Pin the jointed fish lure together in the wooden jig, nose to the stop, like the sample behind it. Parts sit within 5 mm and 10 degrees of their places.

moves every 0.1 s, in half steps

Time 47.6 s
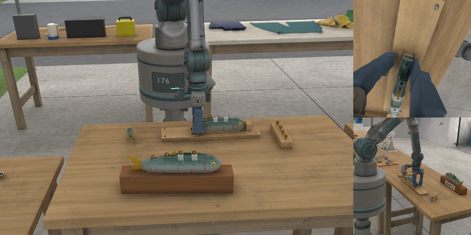C526 R517654540501600501498499600041e511499569

hold
hold
hold
R498484504
R498464507
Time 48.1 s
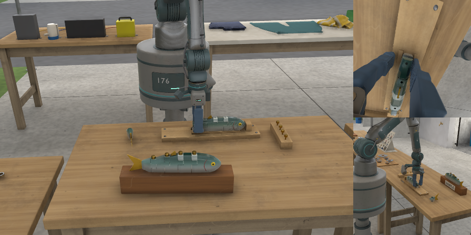C526 R517653540501600501498499600041e511498570

R494430506500502500500
R484406501500510500489
R448410489500534500500
R410436475499560501500
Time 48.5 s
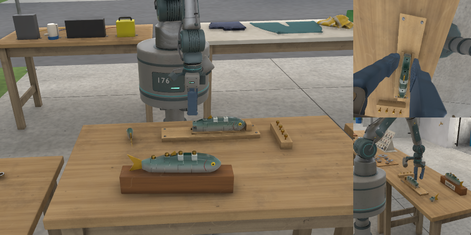C526 R511635539501600501514499599030e506486580

R381470465500578503500
R371496463501584501500
R369508464501586501500
R369510464500586503500
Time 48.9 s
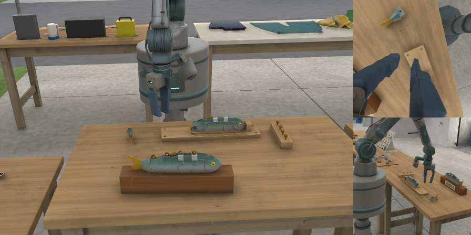C526 R484634531501600501568498573030e490486578

R372510464498586504500
R376512466497582503500
R399522472497568503500
R426530480500550503500
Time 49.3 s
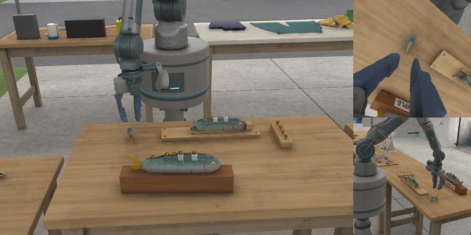C526 R461638524501600500596499528030e475492575

R462532489500526503500
R487528498
R501516501
R503504503499500501500
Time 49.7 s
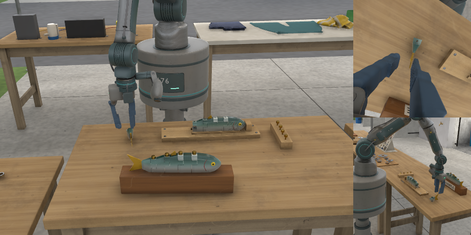C526 R458643523500600500598500521030e472497572

hold
hold
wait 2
R503498500
R504498502
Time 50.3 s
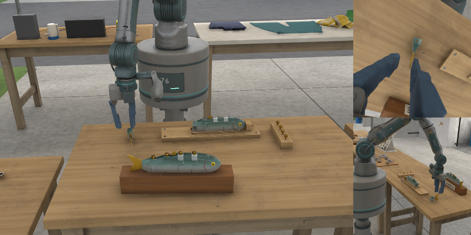C526 R458643523500600500598500521030e472497572

R504498502
hold
hold
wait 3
R501510501
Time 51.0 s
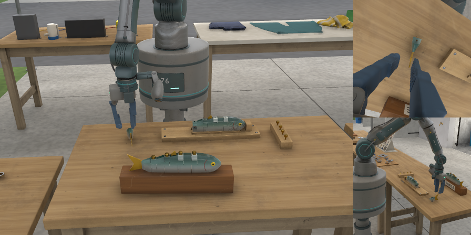C526 R458643523500600500598500521030e472497572

R501524501
R501540501
R500548503
R500548503
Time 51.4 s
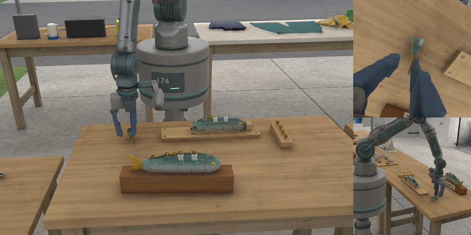C526 R458652523500600500598500521030e471503568

R500538503
R501524501
R501512501
hold
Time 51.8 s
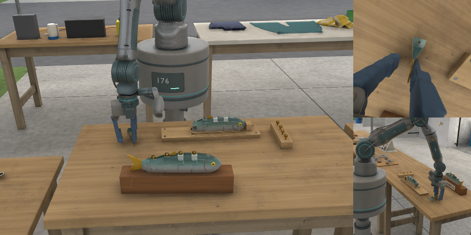C526 R458657523500600500598500521030e470507565

R501500501
R501498501500502500470
hold
R501496501500500500500
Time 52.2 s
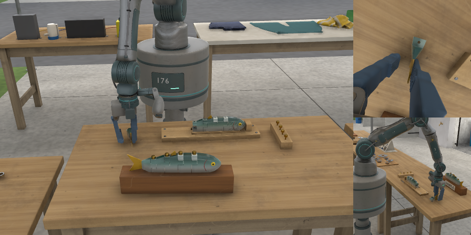C526 R458658523500600500598500520022e470508565

hold
hold
hold
hold
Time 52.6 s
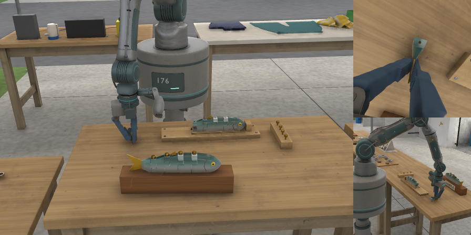C526 R458657523500600500598500520002e470508565

R500492503
R500486503
R501476501
R501470501
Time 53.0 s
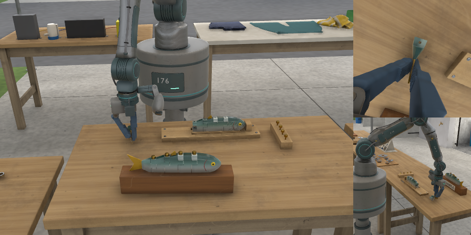C526 R458654523500600500598500520002e471506566

R501470501
R501476501
R500486503
hold
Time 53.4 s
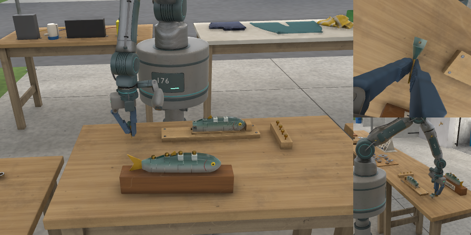C526 R458651523500600500598500520002e471502568

hold
hold
R511490506500512500500
R522482509500528500500
R544478514500554500500
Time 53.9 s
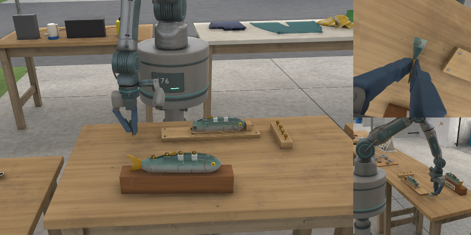C526 R459650524500600500599500514002e473501569

R560480520500578500500
R573480524500592500500
R576482527500600500500
R577482526500604500500
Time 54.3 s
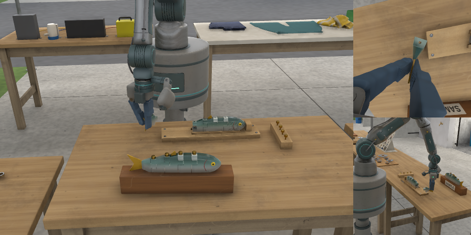C526 R474645528500600500587500450002e481495571

R577484526500604500500
R576484525500602500500
R572490526500598500500
R558508520500580500500
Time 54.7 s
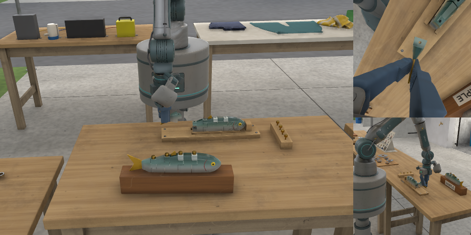C526 R490643533500600500531500405002e492491574

R541526514500556500500
R521534510501530499500
R506528506
R500516503
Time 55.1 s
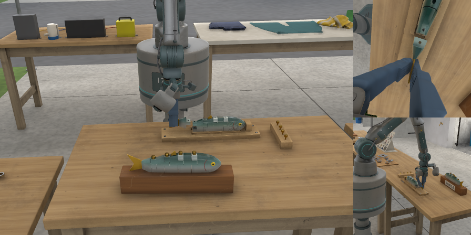C526 R495649535500600500505500400002e495496570

hold
hold
hold
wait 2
R496498501
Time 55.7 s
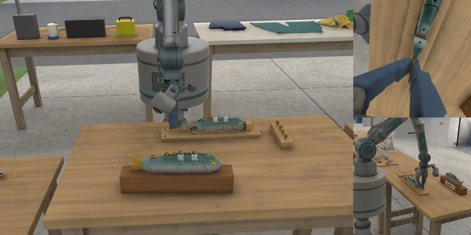C526 R495650535500600500505500400002e495496570

hold
hold
R500496503
hold
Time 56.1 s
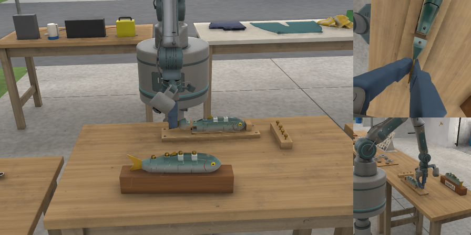C526 R495650535500600500505500400002e495496570

hold
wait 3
R503508503499502501500
R506516503
R507518502
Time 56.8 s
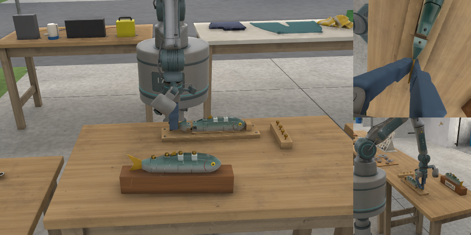C526 R496652535499600500504500400002e496497569

R506510500
R506504503
R506502503
R511502503
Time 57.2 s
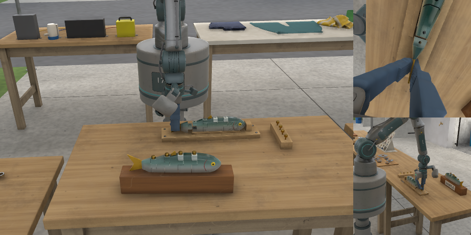C526 R497653535500600499504499400002e496499568

R516500502
R517500503
R514498503
R510498504
